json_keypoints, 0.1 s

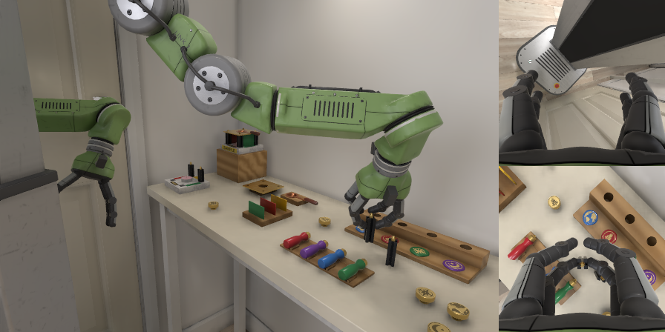R 255 -606 84, 47 14 -87, 27 -96 -1, 7, tips 18 -13 145, 18 10 144, -18 15 146, -18 -13 146. L 115 29 50, -53 2 -85, -65 64 42, 126, tips 18 74 147, 18 -74 147, -18 -74 147, -18 74 147. Base. Camera -425 -572 370, 91 31 -27, 32 -95 1
{"right": {"points": [198.9, -623.0, 188.4, 251.7, -593.1, 83.9, 259.2, -619.6, 83.8], "thumb": [18.4, -13.0, 145.1], "index": [18.4, 10.4, 144.4], "middle": [-18.4, 14.6, 146.0], "ring": [-18.4, -13.4, 146.2]}, "left": {"points": [177.7, 27.1, 152.6, 67.3, 75.9, 80.8, 162.1, -17.1, 20.1], "thumb": [18.4, 74.0, 146.6], "index": [18.4, -74.1, 146.5], "middle": [-18.4, -74.1, 146.5], "ring": [-18.4, 74.1, 146.5]}, "base": [0.0, 0.0, 0.000]}

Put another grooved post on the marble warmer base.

{"right": {"points": [198.7, -622.5, 188.5, 252.5, -596.2, 84.1, 258.0, -615.5, 83.9], "thumb": [18.4, 7.0, 134.1], "index": [18.4, -17.6, 128.4], "middle": [-18.4, -17.4, 127.9], "ring": [-18.4, 18.6, 127.2]}, "left": {"points": [177.8, 27.4, 152.5, 67.3, 76.3, 80.8, 162.1, -16.8, 20.0]}, "base": [0.0, -0.1, 0.000]}
